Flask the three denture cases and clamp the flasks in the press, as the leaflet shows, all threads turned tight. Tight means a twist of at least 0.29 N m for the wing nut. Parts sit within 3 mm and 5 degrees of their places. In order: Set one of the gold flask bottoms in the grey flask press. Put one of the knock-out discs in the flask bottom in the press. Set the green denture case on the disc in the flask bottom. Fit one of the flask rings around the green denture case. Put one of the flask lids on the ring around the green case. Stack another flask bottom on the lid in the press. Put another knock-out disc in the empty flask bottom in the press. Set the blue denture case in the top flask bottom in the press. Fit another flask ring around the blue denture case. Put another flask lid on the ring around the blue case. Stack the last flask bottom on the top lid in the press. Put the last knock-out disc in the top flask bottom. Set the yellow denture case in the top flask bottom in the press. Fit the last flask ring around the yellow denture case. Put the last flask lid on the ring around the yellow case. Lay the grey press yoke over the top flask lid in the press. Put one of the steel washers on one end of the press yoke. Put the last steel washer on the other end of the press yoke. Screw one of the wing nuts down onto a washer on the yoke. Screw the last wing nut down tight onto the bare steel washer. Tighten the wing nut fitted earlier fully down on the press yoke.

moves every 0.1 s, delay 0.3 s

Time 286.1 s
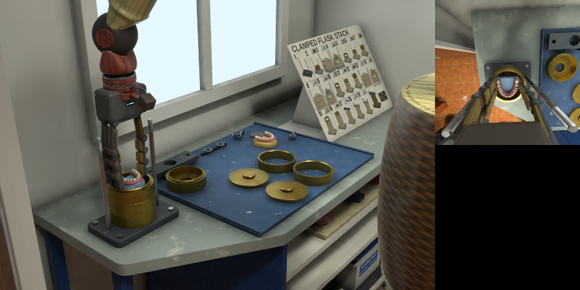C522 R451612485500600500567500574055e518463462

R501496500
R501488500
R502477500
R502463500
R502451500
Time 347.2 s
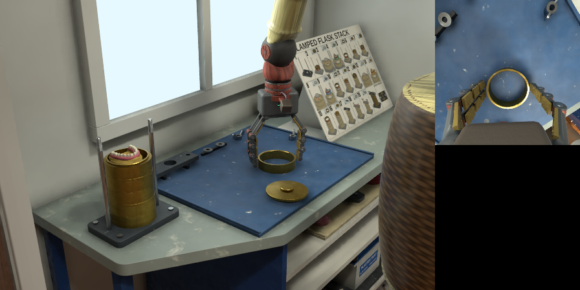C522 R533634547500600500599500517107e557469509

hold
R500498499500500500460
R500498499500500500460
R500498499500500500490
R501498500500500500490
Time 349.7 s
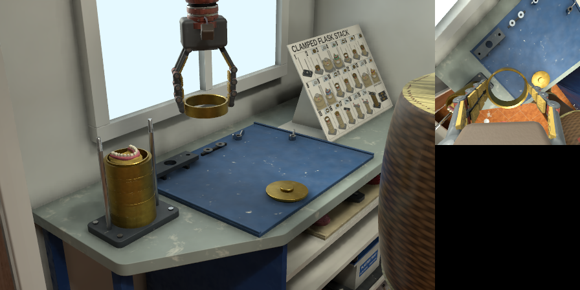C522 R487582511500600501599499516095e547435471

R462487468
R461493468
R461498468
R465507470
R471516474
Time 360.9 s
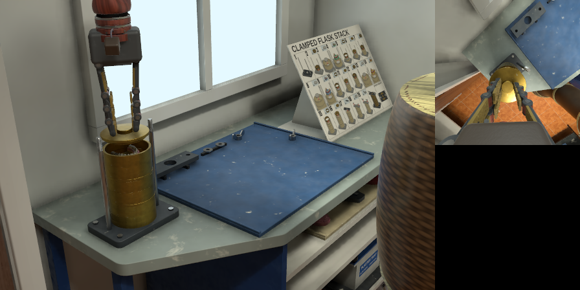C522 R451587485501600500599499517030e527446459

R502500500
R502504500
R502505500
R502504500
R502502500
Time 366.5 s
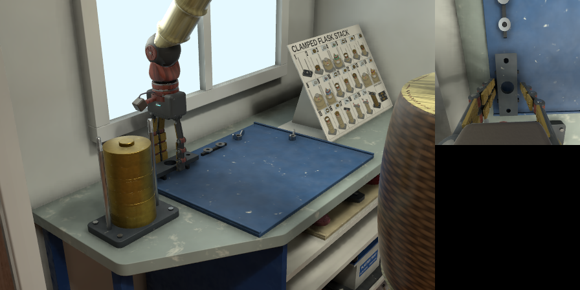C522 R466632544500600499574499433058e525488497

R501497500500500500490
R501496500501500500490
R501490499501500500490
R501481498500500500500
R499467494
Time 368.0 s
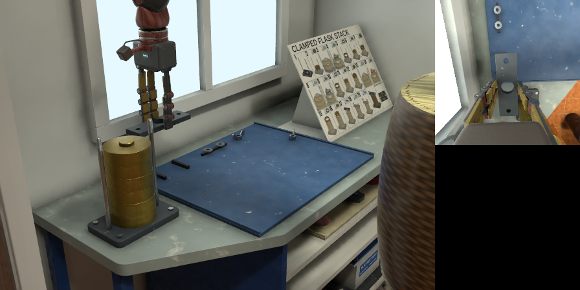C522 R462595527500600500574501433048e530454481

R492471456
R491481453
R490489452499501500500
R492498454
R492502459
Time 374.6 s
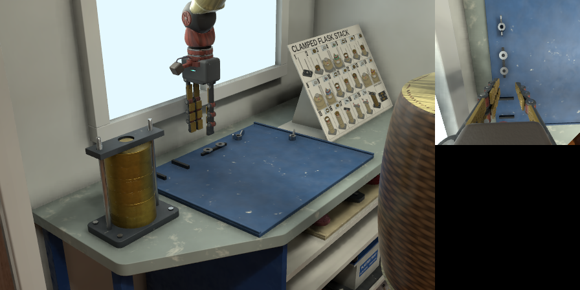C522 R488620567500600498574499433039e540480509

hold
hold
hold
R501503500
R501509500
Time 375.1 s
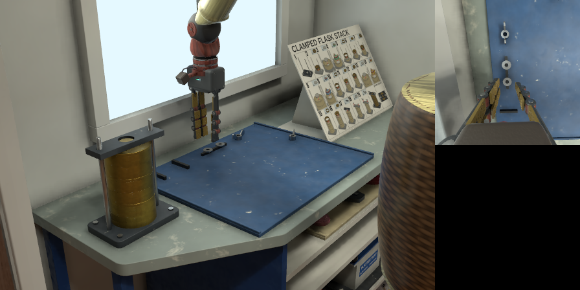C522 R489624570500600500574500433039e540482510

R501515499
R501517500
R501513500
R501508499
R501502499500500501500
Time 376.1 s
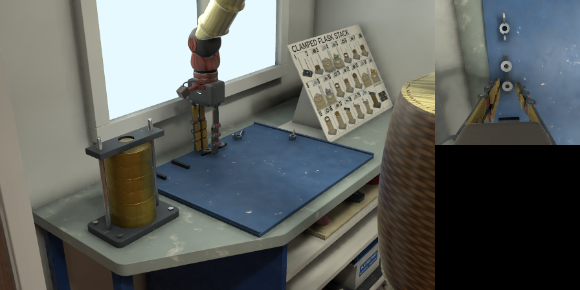C522 R489633570500600500574500433039e539489512

hold
hold
hold
hold
hold
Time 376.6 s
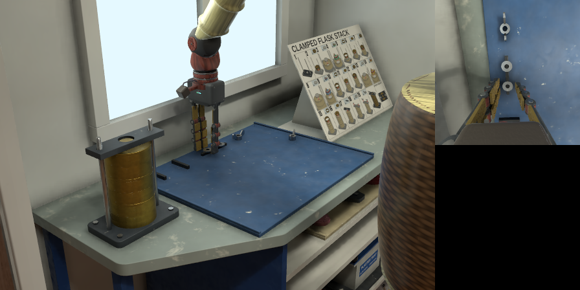C522 R489633570500600500574500433033e539489512

hold
hold
R501497499
R501490498
R500481495
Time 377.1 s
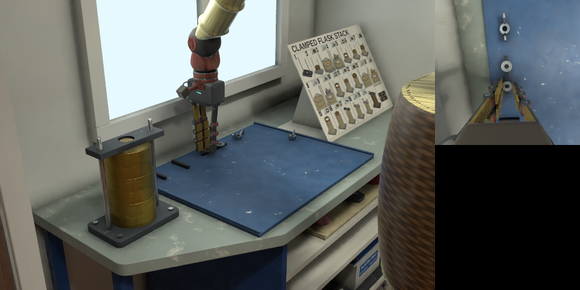C522 R489633570500600500574500433023e539490512

R497468487
R495460477
R491456469
R490458463
R488460461
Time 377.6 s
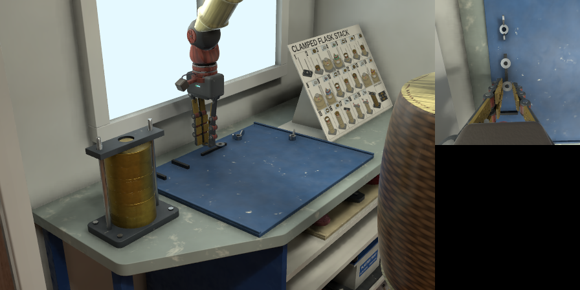C522 R488624566499600500574501433023e539478507

R488461460
R488463459
R488463458
R488463458
R487463458
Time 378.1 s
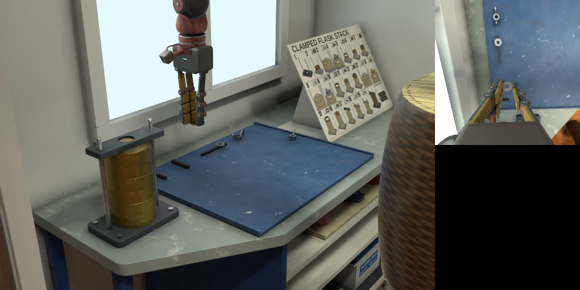C522 R481603547500600501574501433023e538458493

R487466456
R487468455
R486473453
R484479451
R485490451
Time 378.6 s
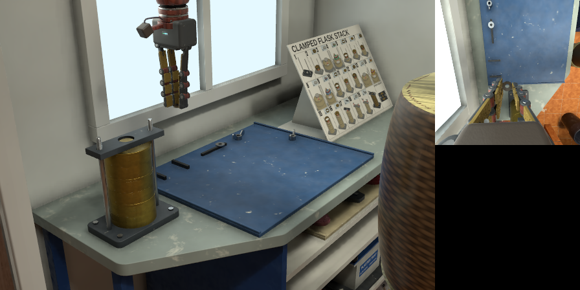C522 R472584524500600501574501433023e539443477

R486500454
R491508468
R496511483
R500507494
hold
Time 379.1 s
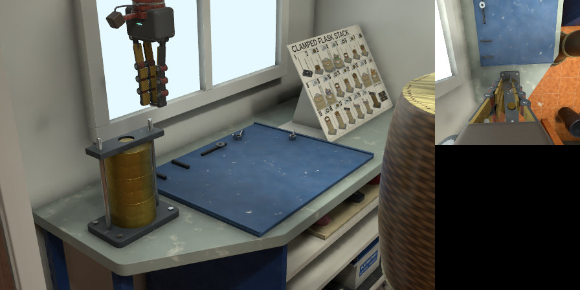C522 R463579499500600501574500433023e535440464

hold
hold
hold
hold
hold
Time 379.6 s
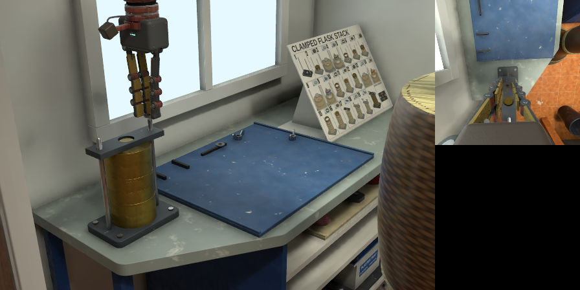C522 R462582497500600500574500433023e534440464

hold
hold
hold
hold
R502498501
hold
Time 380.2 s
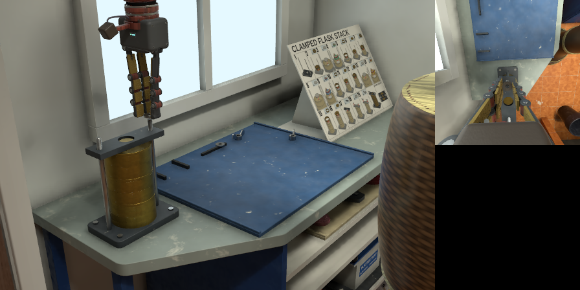C522 R462582497500600500574500433023e534441464

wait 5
R501502499
R501506498
R501507499
R501507500
R502507500
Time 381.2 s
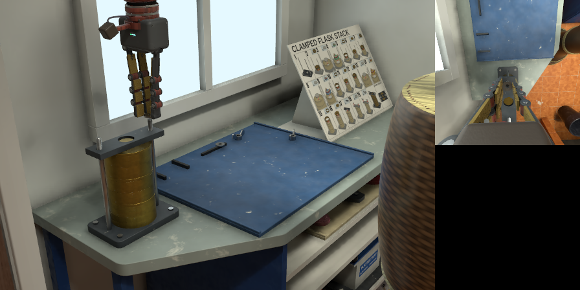C522 R462583497500600500574500433023e533442464

R502506500
R501505500
R501505500
R502503500
hold
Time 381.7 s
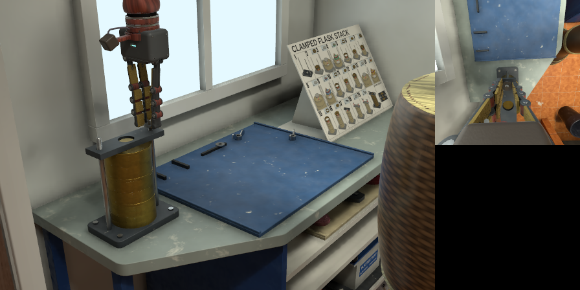C522 R462587497500600500574500433023e532444465

hold
R502499500500500500510
hold
hold
hold
hold
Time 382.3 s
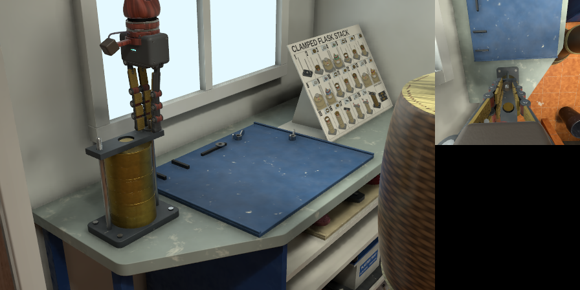C522 R462589497500600500574500433023e531445465

hold
R502494500
R502486500
R503474503500500501505
R505464508
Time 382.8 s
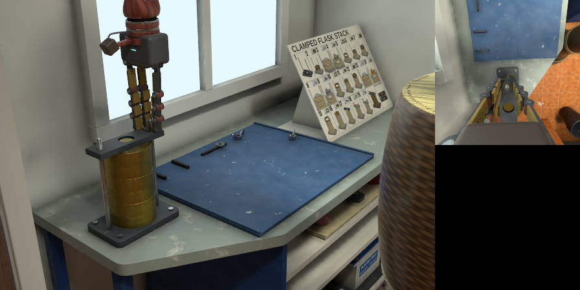C522 R462589497500600500574500433033e531445465

R510466520
R516479534
R519494544
R518503548
R518512546
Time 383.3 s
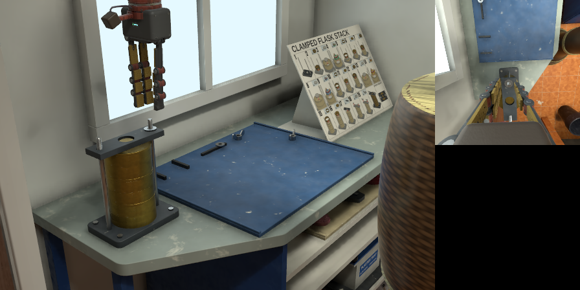C522 R465575502499600500574501433035e539437467

R518519543
R518524540
R518527539
R518528539
R517528540501500500500
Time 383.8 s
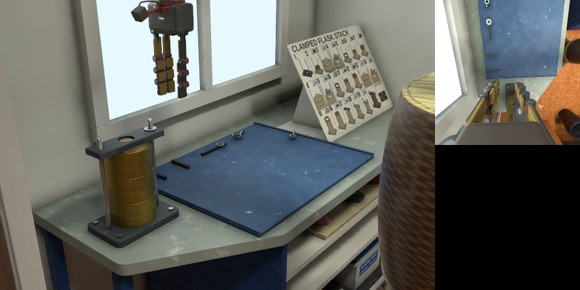C522 R475581527500600499574500433038e541444481

R517528540
R517528539
R517528539
R517527539
R517527539
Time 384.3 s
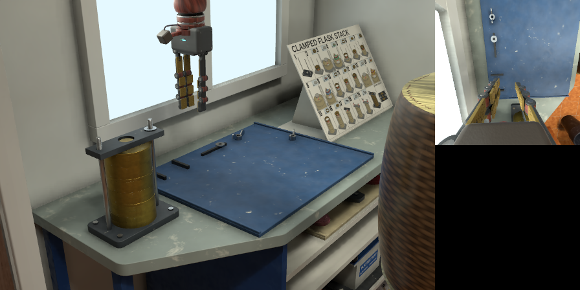C522 R484598548500600499574499433038e541457496

R517528539
R516528537
R514528534
R511525526
R507519514
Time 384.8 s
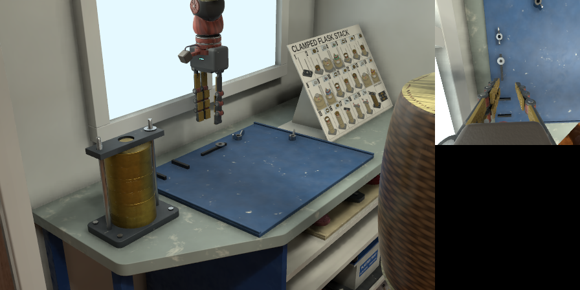C522 R493614569500600499574499433038e544474510

R503510505
R501503500
hold
hold
hold
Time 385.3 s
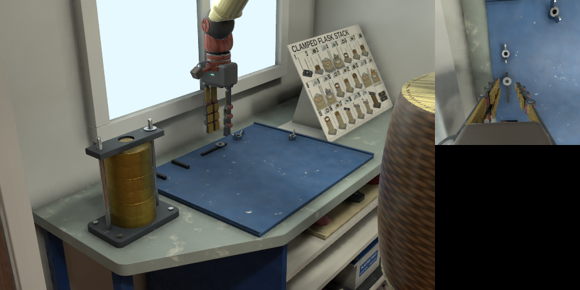C522 R498625579500600499574500433038e545484515

hold
hold
R500498498
hold
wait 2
R501499500
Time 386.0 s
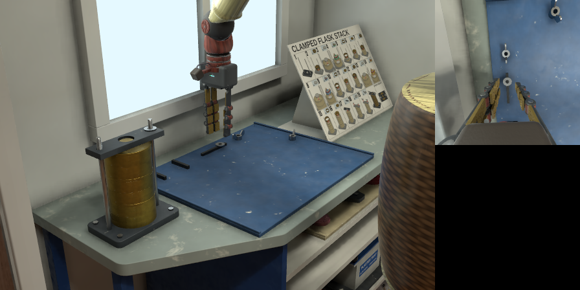C522 R497625579500600500574500433038e545484515

hold
hold
hold
hold
hold
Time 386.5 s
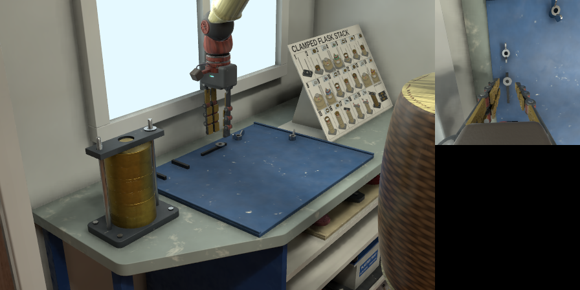C522 R497625579500600500574500433038e545484515

hold
R501498499
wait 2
R501503499
R501509499
R502514499
R501515500
R501513500
R501508499
R501502499
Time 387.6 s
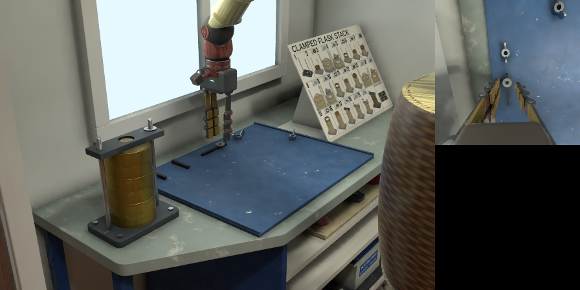C522 R497630579500600500574500433038e544489516

hold
hold
R501498499500500500462
hold
hold
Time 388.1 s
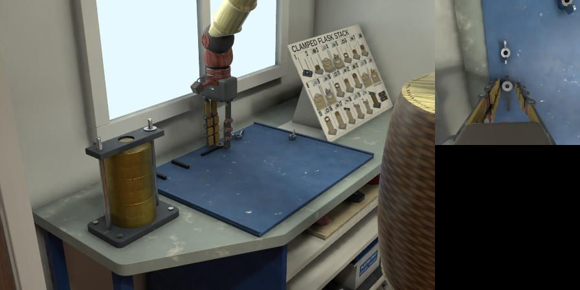C522 R497633579500600500574500433038e544491516

hold
hold
hold
hold
hold
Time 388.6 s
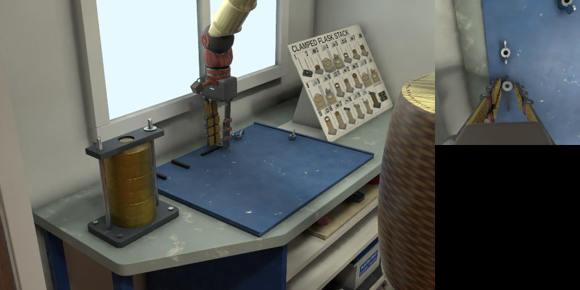C522 R497633579500600500574500433025e544491516

hold
hold
R501494498
R500487497
R497477492
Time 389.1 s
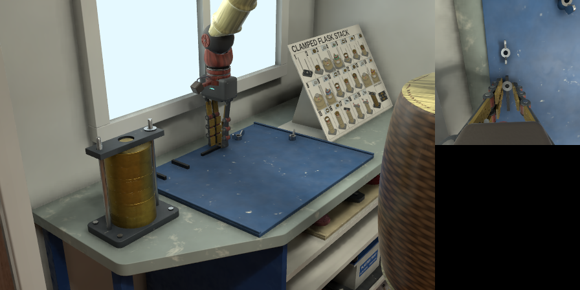C522 R497633579500600500574500433024e544491516

R494469482
R489464474
R484464467
R482467462
R481469460
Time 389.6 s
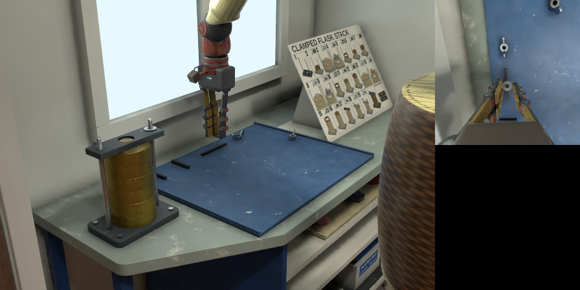C522 R494621572499600500574501433024e543479511

R481470460
R481472460
R481472460
R481472459
R482471459
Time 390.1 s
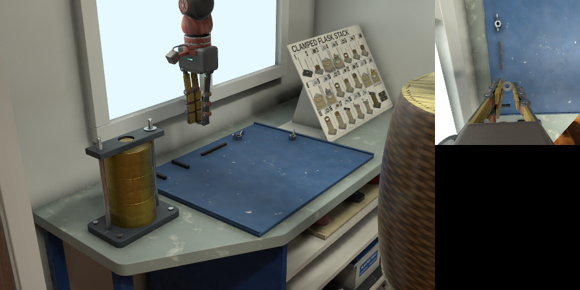C522 R483605552500600501574501433024e539463497

R482472460
R482472460
R482473459
R481475459
R480477458
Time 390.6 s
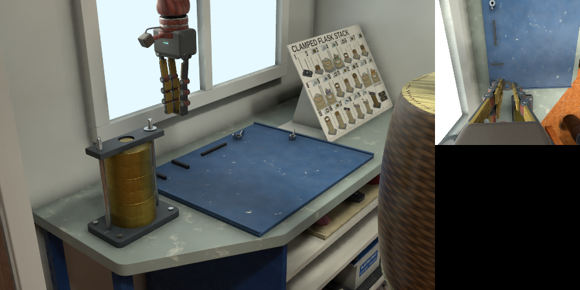C522 R471591530500600501574500433024e536451483

R480479457
R480482456
R480487455
R479490454
R479493454
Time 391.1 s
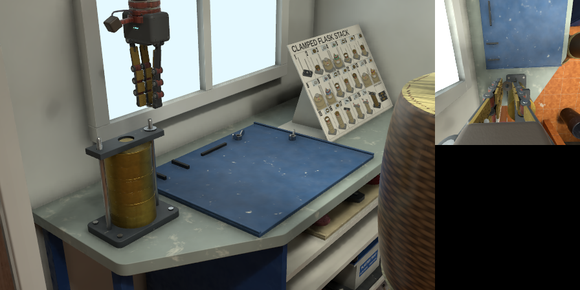C522 R459580507500600501574500433024e533443469

R479496454
R479500455
R481503458
R486507466
R491508479
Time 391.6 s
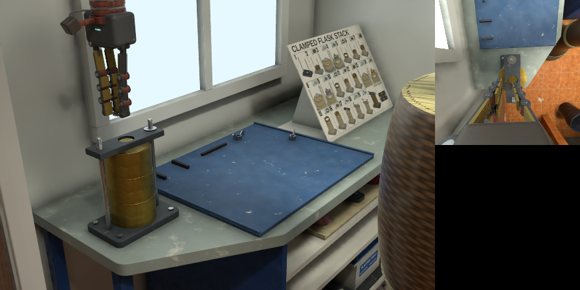C522 R446578483500600501574500433024e527444457

R497507491
hold
R502498500
hold
hold
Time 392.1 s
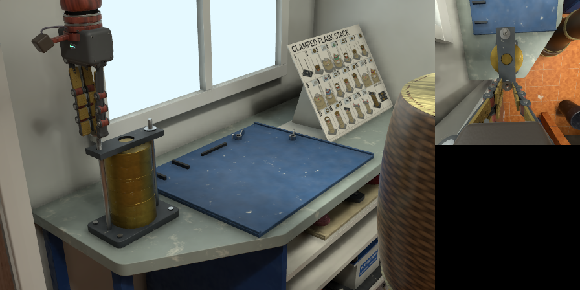C522 R440582473500600500574500433024e523448452

hold
hold
hold
hold
hold
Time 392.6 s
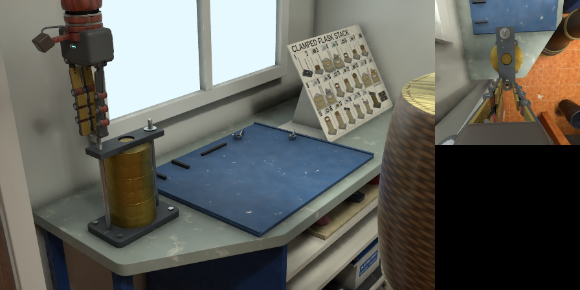C522 R440582473500600500574500433024e523448452

hold
R503498500
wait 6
R502501500
R502505501
R502507501
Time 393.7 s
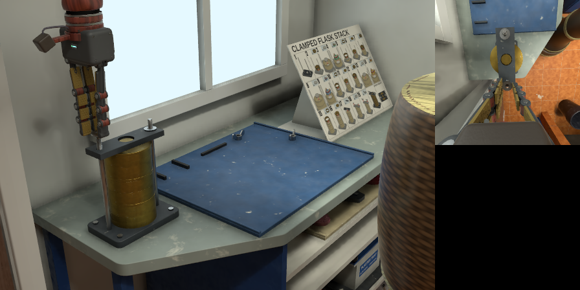C522 R441582473500600500574500433024e523447452

R501507500
R502507500
R502507500
R502506500
R502506500
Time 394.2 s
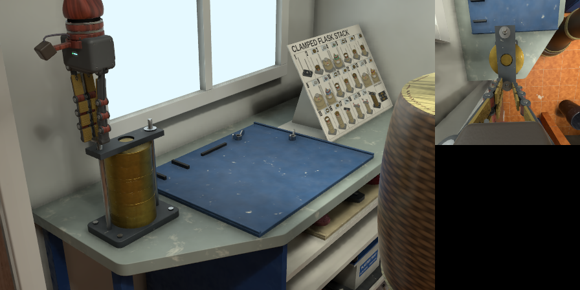C522 R441586473500600500574500433023e522450453

hold
hold
hold
R502498500500500500510
hold
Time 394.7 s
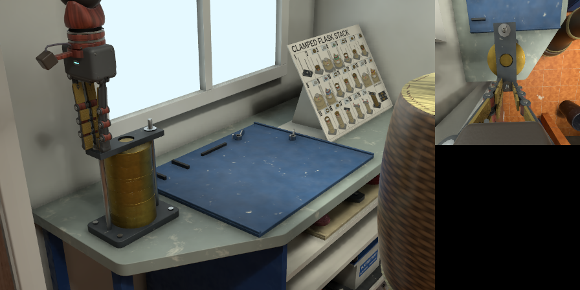C522 R441589473500600500574500433023e521451453

hold
hold
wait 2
R502499499
hold
R502494499
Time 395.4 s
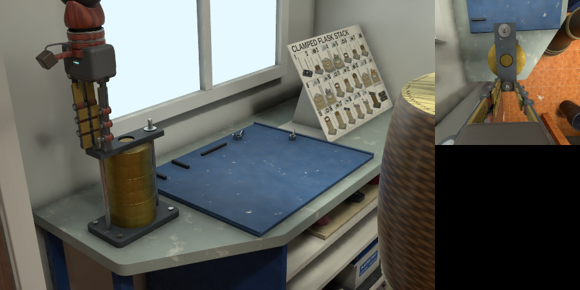C522 R441589473500600500574500433033e521451453

R502485500
R504473503
R509464509500499500500
R518466518501498500500
R527478530501497499500
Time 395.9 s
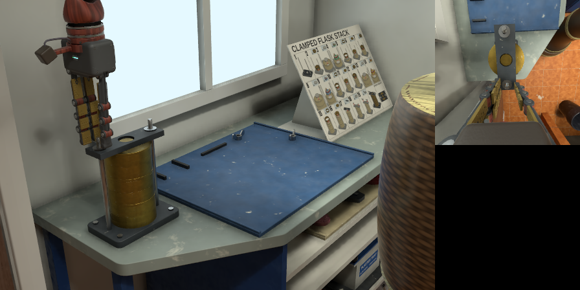C522 R441584473500600500574500433033e523448452

R535491538501497498500
R536498541501497498500
R535501541502497498500
R536505540502497499500
R536509538502497499500
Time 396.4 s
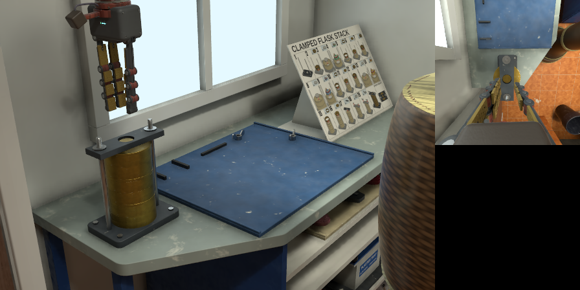C522 R456574489501600502577500437034e533439459

R536513538502496498500
R534516538502496498500
R534517539503497499500
R535517538503496499500
R534517538502496499500
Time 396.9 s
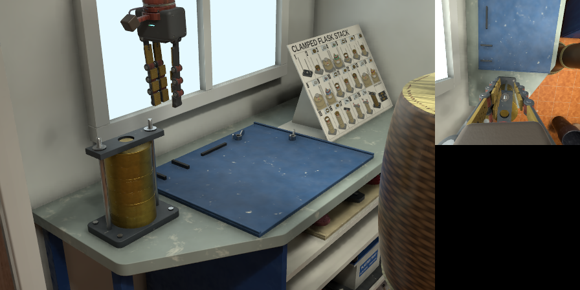C522 R475580510503600504581500442034e540438469

R534517538503496498500
R535517538503496498500
R534516538503496499500
R534516538503496499500
R535517537503496499500
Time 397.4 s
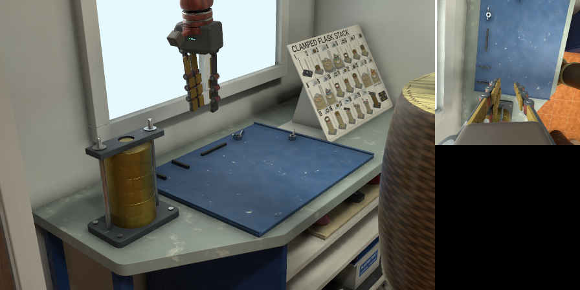C522 R493591530505600508585500448034e545442481

R535517538503497499500
R534517538502497499500
R533517538503496499500
R534517538503496499500
R534516538503496499500
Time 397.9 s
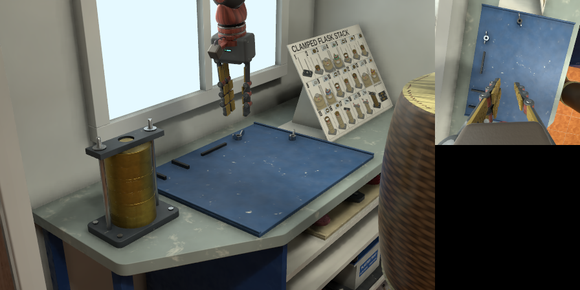C522 R512601550506599512589500454034e551448493

R534516539503497499500
R534516539503497499500
R534517538502497499500
R533517538502497499500
R532517537503497499500
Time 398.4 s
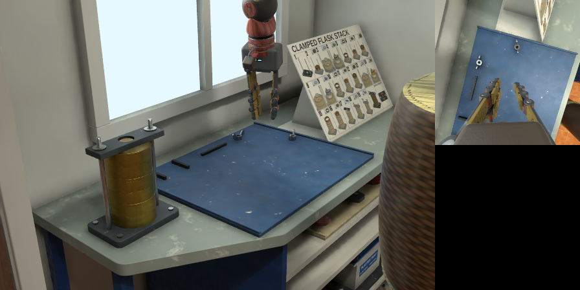C522 R531611570507599516592500460034e560457506

R530517534503497500500
R523517526502498500500
R514515516
R506510506
hold
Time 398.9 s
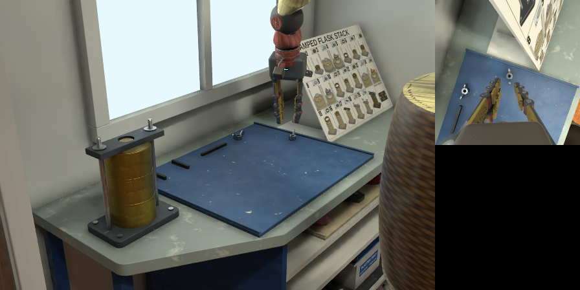C522 R548621588507598518594500465034e569467518

R499498499
hold
hold
R500499499
hold
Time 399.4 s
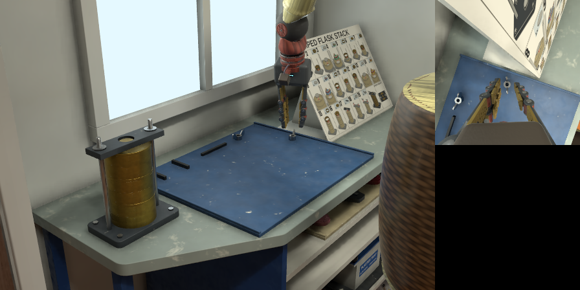C522 R549624590507598519594500465034e569470520

R498499497
hold
hold
hold
hold
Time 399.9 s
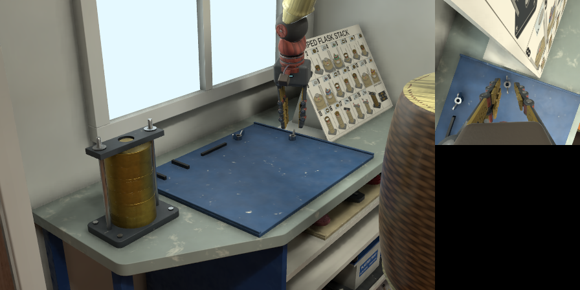C522 R549625590507598519594500465034e569471520

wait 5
R500497498
hold
hold
hold
hold
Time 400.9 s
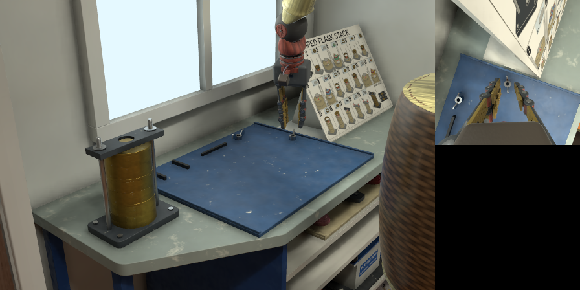C522 R549624590507598519594500465034e569470520

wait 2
R500504497
R499510496501500500500
R500515497
R500517500
R501514500
R501508500
R501502500
